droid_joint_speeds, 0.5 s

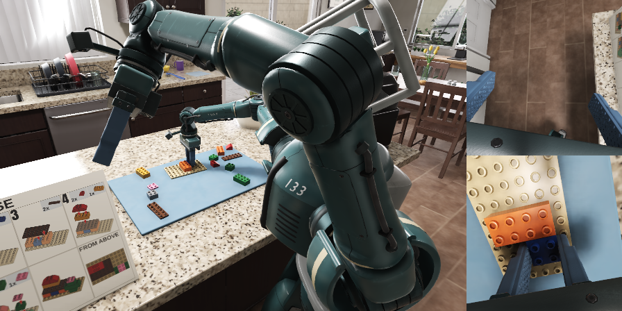R joints 75 94 -87 77 -86 78 -40, 323 -645 36, 1 0 -100, 38 -93 0, 30. L joints 156 5 -119 79 -61 104 -117, 432 98 451, 39 49 -78, 28 -87 -41, 110. Torso joints 438. Base. Camera 300 500 646, -13 -88 -46, -99 14 1

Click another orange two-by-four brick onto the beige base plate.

[0.01, 0.02, 0.02, 0.04, -0.02, 0.02, 0.02, 0.59, 0.00, 0.01, 0.00, 0.01, 0.00, 0.00, 0.00, 0.00, 0.000, 0.000, 0.000, 0.000]
